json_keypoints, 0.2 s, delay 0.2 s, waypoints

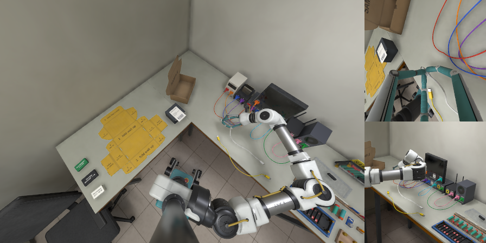R 593 -117 102, 1 58 -81, -11 -81 -58, 5, tips 0 -5 197, 11 2 198, -10 2 198. Base. Camera 161 16 931, 34 16 -93, 42 -91 -1
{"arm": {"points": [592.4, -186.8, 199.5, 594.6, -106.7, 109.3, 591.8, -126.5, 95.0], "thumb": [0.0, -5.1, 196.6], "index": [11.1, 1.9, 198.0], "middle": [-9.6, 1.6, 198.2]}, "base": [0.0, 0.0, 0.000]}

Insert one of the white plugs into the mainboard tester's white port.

{"arm": {"points": [584.5, -213.0, 240.9, 603.5, -151.9, 138.9, 595.4, -167.8, 129.9], "thumb": [0.0, -3.2, 196.0], "index": [-1.9, -0.3, 193.4], "middle": [3.4, -1.3, 193.9]}, "base": [-0.1, 0.4, 0.000]}
